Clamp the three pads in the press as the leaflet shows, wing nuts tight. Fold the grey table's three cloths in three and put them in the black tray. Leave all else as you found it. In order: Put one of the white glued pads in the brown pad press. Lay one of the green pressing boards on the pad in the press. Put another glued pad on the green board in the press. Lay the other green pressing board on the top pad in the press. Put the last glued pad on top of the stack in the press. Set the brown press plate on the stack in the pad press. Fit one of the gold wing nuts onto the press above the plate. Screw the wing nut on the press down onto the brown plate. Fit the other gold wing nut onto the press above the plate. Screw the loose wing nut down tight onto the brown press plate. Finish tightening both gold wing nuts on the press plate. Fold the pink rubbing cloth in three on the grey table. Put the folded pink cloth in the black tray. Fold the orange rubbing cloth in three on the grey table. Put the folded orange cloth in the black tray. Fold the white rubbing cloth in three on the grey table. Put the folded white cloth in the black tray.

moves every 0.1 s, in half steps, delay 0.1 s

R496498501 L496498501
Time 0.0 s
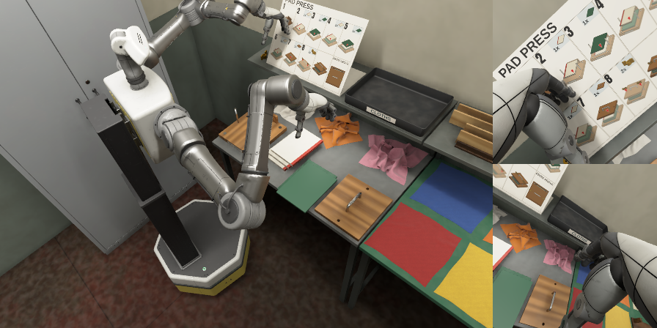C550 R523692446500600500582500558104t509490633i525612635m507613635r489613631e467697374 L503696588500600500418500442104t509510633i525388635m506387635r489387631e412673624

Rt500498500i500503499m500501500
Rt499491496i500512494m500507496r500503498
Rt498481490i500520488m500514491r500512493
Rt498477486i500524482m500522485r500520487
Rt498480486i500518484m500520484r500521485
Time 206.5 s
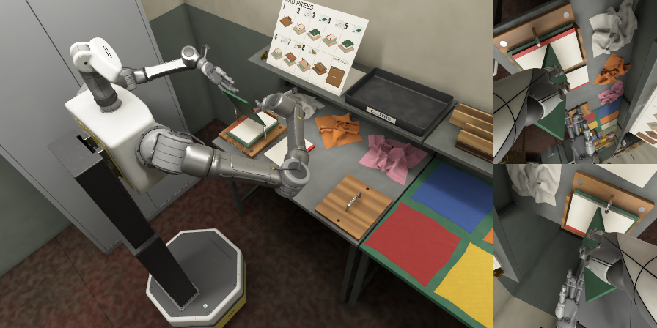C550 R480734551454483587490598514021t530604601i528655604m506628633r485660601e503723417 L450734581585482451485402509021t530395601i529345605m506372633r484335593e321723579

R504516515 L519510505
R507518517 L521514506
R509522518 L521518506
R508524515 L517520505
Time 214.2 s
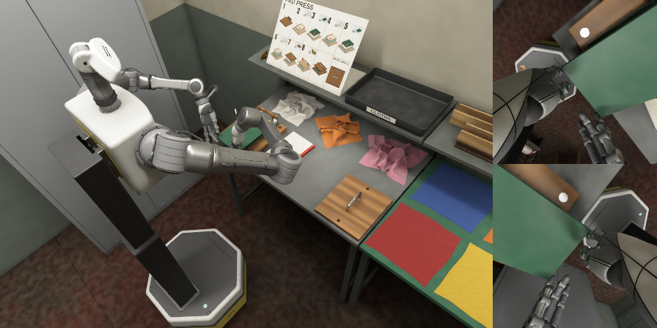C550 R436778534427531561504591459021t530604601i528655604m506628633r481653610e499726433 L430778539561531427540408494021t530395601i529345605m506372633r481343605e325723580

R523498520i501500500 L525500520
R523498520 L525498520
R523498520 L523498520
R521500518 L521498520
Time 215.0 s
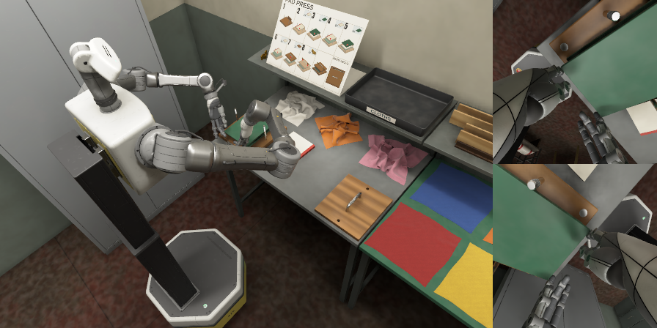C550 R446778543428531561504591459021t530604601i529655604m506628633r481653610e498725439 L440778549560531427540408494021t530395601i529345605m506372633r481343605e334723580

R511498510 L511498508
R509498508 L509498508
R506498503 L505498505
hold
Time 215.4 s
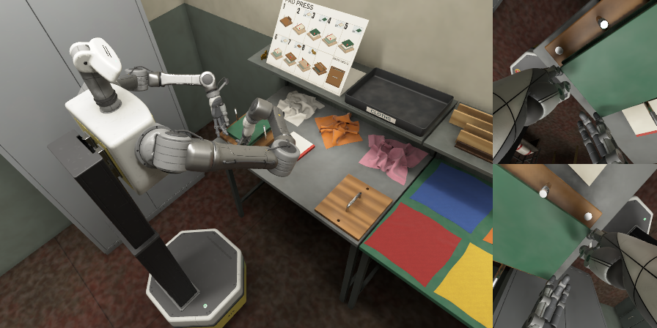C550 R448778545428531561504591458021t530604601i527655604m506628633r481653610e497725441 L442778550561531427540409494021t530395601i527345605m506372633r481343605e336723580

hold
hold
R493492483502500500500 L491494492500502498500
R489482468504500501500 L482490487
R499468457504498501500 L472484485500502498500
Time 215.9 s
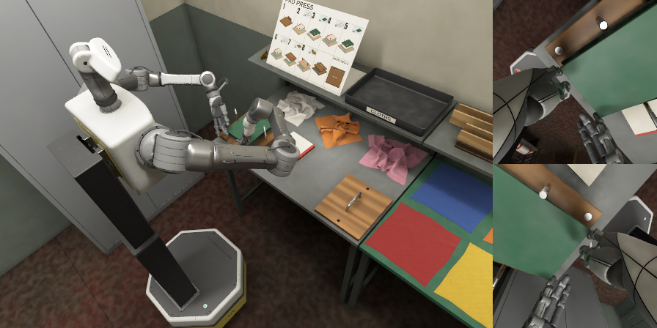C550 R447778544428531562504591459021t530604601i528655604m506628633r481653610e498725440 L442778550561531427540408494021t530395601i528345605m506372633r481343605e336723580

R518456454 L467478490
R536448453 L465472500498502498500
R546446455 L466470508
R550444458 L468468511
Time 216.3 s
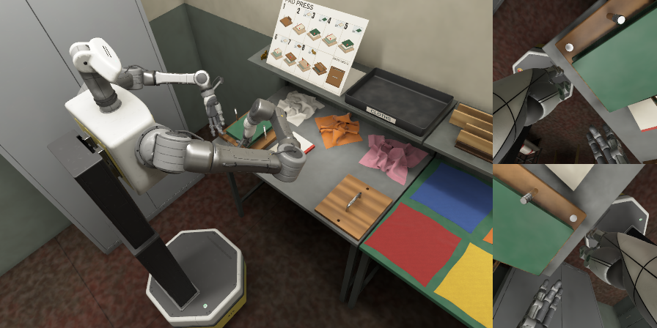C550 R452768534428530562504592460021t530604601i529655604m506628633r481653610e504719428 L435773549560530426538408494021t530395601i529345605m506372633r481343605e327720582

R549446460 L469468513
R545450463 L471470513
R540456466 L474472512
R534460469 L476474510
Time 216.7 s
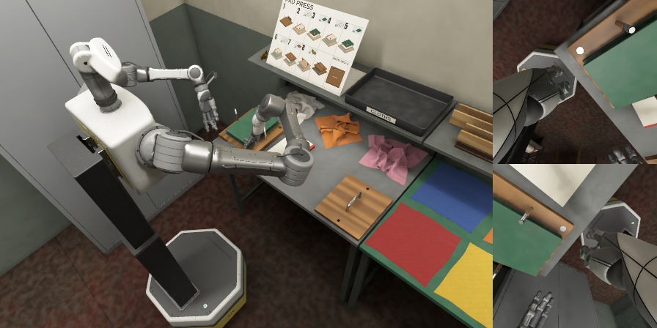C550 R461759527427530562504592460021t530604601i529655604m506628633r481653610e507713421 L429768552560530426538408494021t530395601i529345605m506372633r481343605e323717583

R529466474 L480478511
R517478485 L487486506
L494494501500500500500
L498498498
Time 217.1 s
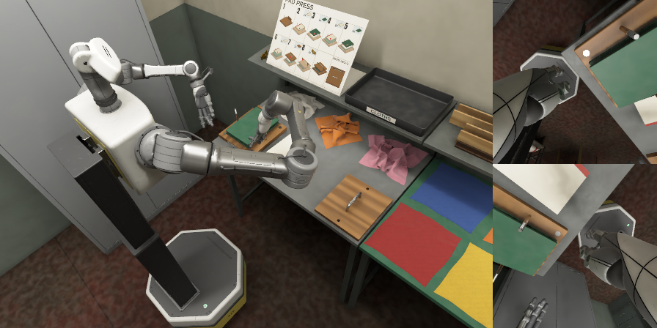C550 R467752522427530562504592460021t530604601i529655604m506628633r481653610e510709415 L425763554560530426538408494021t530395601i529345605m506372633r481343605e319714583

hold
hold
hold
R499498496
R497500495
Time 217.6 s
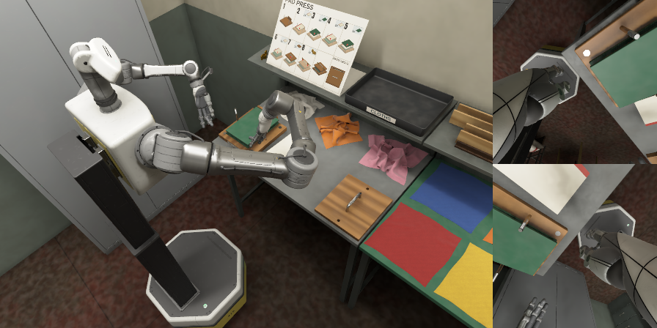C550 R467752522427530562504592460021t530604601i529655604m506628633r481653610e509709415 L425763554560530426538408494021t530395601i529345605m506372633r481343605e319714583

L498500498
hold
L498498498
hold
R498496500502500500500
R495492503504502503500
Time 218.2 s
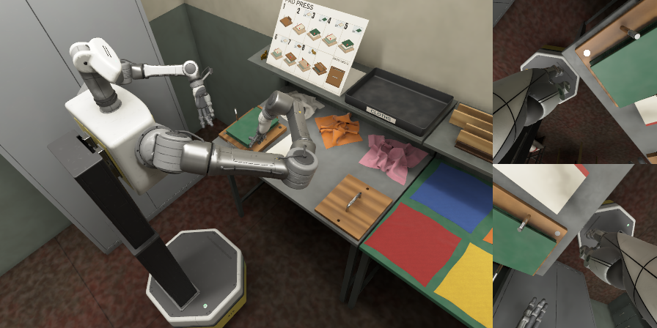C550 R467752522427530562504592460021t530604601i529655604m506628633r481653610e509709415 L425763554560530426538408494021t530395601i529345605m506372633r481343605e319714583

R488482512507506509500e499502504
R480470521511510520500e497506504
R476458533516514527500e495510503
R477446541518520536500e494516501
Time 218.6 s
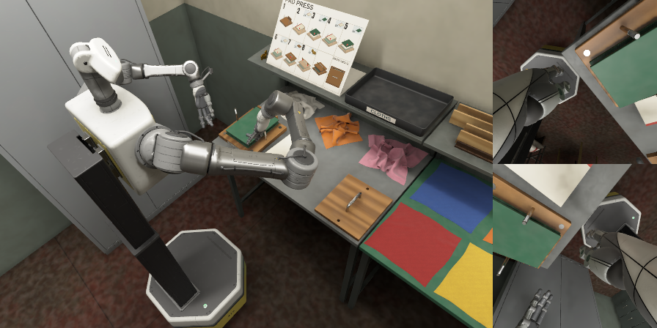C550 R464748526428519567493594466021t530604601i529655604m506628633r481653610e509710415 L425763554560530426538408494021t530395601i529345605m506372633r481343605e319713583

R482434548519526542500e492522501
R495424554520534550500e490526498
R512420561519542556500e490524498
R534422563516548560500e488526498
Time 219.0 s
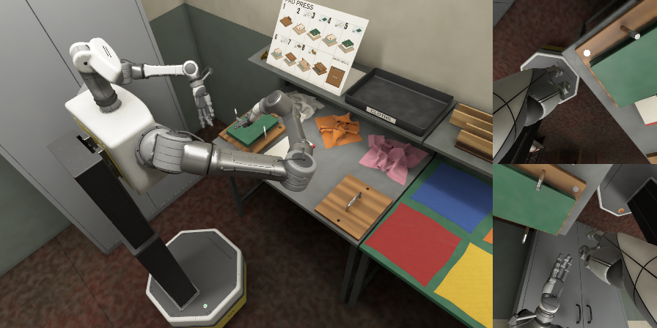C550 R462733538442489581459589482021t530604601i529655604m506628633r481653609e508713415 L425763554560530426538408494021t530395601i529345605m506372633r481343605e319714583

R559434561512556563500e487530496
R582456556505562568500e485534495
R603488550494568570500e483536495
R615526538484570572500e481538495
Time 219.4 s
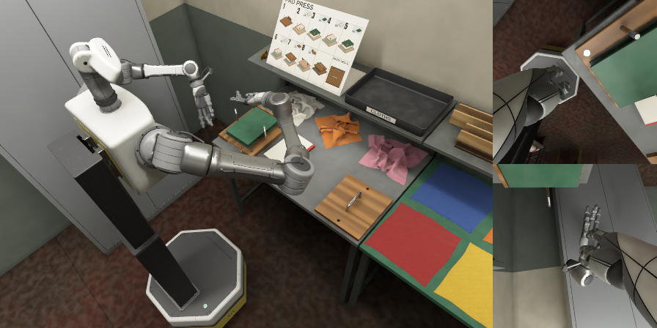C550 R477720551488468594422562511021t530604601i529655604m506628633r481653609e505718414 L425763554560530426538408494021t530395601i529345605m506372633r481343605e319714583

R620566522472570572500e481538495
R613606505460568570500e480536497
R601636489450566569500e482534501
R586654472444562568500e483530505
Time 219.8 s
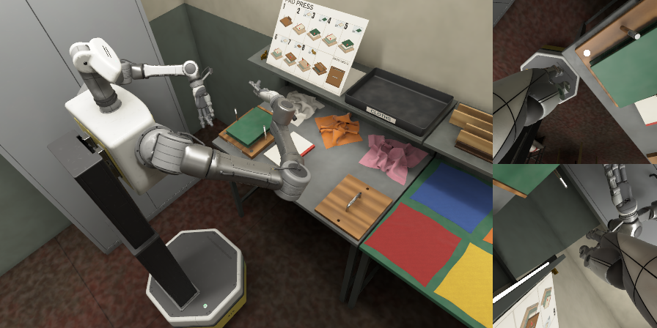C550 R504737556543498590413526542021t530604601i529655604m506628633r481653609e502725413 L425763554560530426538408494021t530395601i529345605m506372633r481343605e319714583

R566658456438556565500e484524511
R551642448436552564500e488516520
R534622443437544562500e491512529
R520596444441536561500e496506538
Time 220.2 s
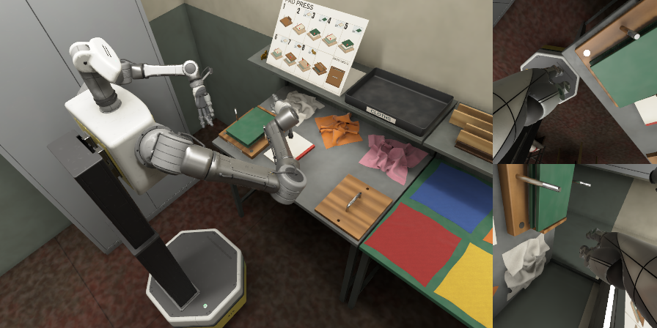C550 R518770547560555558426511566021t530604601i529655604m506628633r481653609e499729416 L425763554560530426538408494021t530395601i529345605m506372633r481343605e319714583

R502568450447530560500e497500542
R487542457452524559500e499496544
R474520463458516556500e499496544
R468504470467510551500e499494542
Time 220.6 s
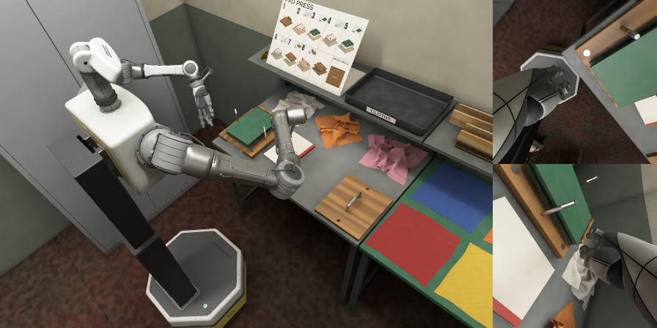C550 R518784537541588525435509575021t530604601i529655604m506628633r481653609e499730421 L425763554560530426538408494021t530395601i529345605m506372633r481343605e319714583

R465492478474506546500e498492538
R465486482479502539500e498494534
R470484485483500530500e497496530
R477486490488500522500
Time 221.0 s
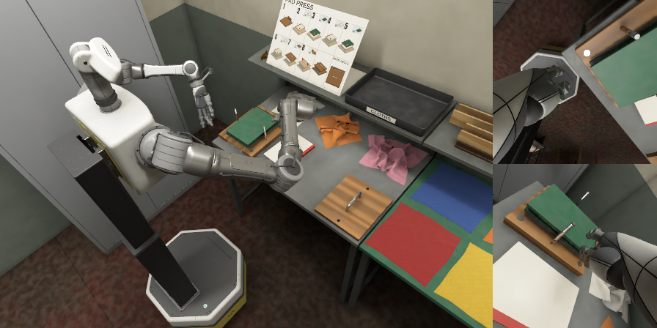C550 R509784530509600504435502576021t530604601i529655604m506628633r481653609e498729428 L425764554560530426538408494021t530395601i529345605m506372633r481343605e319714583

R487490494494500513500
hold
R498496498500500502500
hold
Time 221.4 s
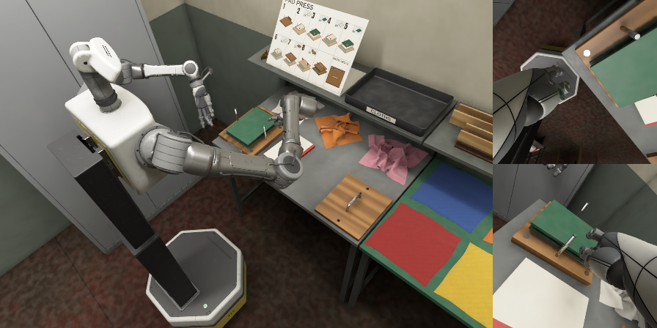C550 R506783529501600500435500576021t530604601i529655604m506628633r481653609e498728429 L425763554560530426538408494021t530395601i529345605m506372633r481343605e319714583

hold
Rr500501498
Rt498491510i499499501m500501499
Rt490454531i498495504m500505495r501500499
Rt482410534i497491506m500510488r503499498
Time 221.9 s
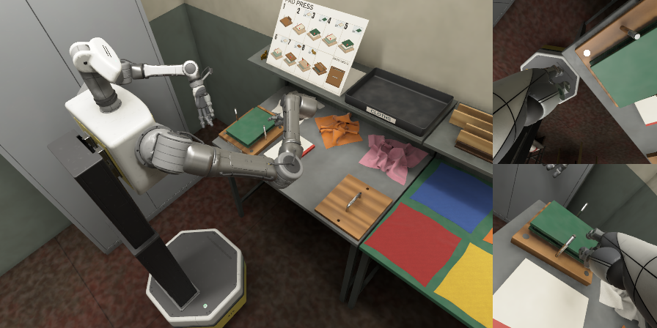C550 R506783530500600500435500576034t527591614i528653606m506629631r482651612e498728429 L425763554560530426538408494021t530395601i529345605m506372633r481343605e319714583

Rt480382509i497490505m500511485r505495498
Rt485400485i498493503m500510485r506492498
Rr504497497
Rt497475485r502500496
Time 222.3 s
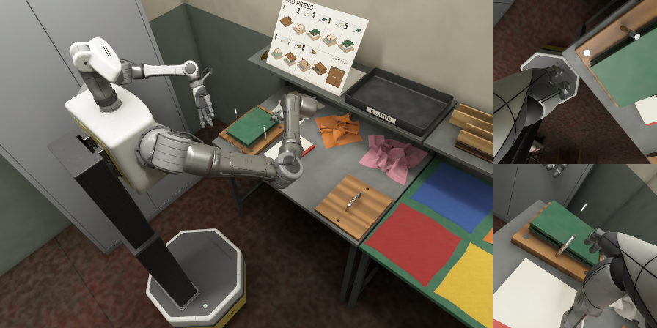C550 R506783530500600500435500576104t507475624i525643611m506641615r488644610e498728429 L425763554560530426538408494021t530395601i529345605m506372633r481343605e319714583

Rt499492494r500499498
R499500496t500498498i500497503m500498502r500495503
R499514496
R499532496m500498502
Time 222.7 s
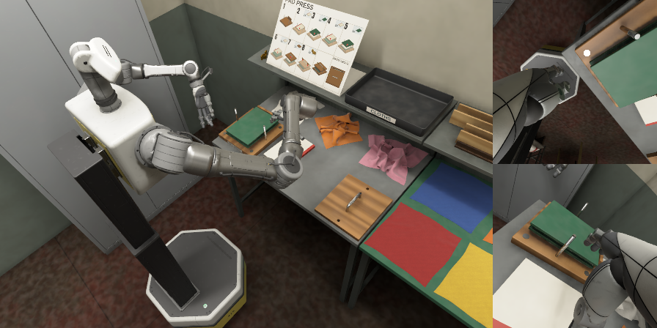C550 R506784529500600500435500576104t506462615i525640614m506641614r489641611e498729429 L425763554560530426538408494021t530395601i529345605m506372633r481343605e319714583

R500548498
R500556498
R500562498500500500500
R499566496
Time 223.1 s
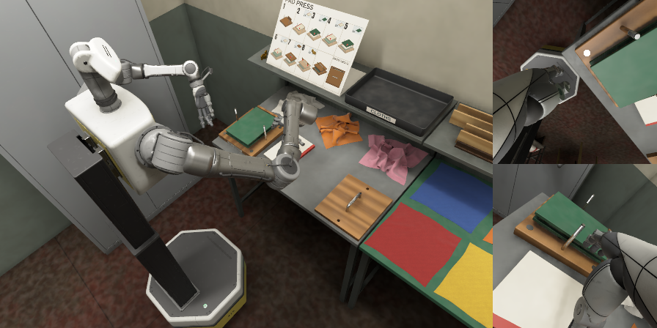C550 R507795529500600500435500576104t506462615i525640614m506640615r489640612e495732431 L425763554560530426538408494021t530395601i529345605m506372633r481343605e319714583

R499562496
R499558496
R499550496
R499544496
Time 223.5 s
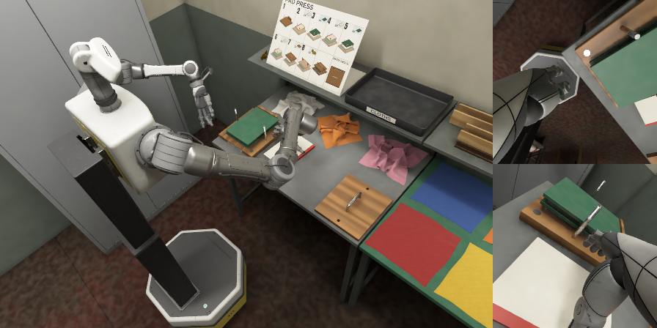C550 R506808529499600500435500576104t506462615i525640614m506640615r489640612e491736435 L425763554560530426538408494021t530395601i529345605m506372633r481343605e319713583

R500536498
R500530498
R498522498
R499516496
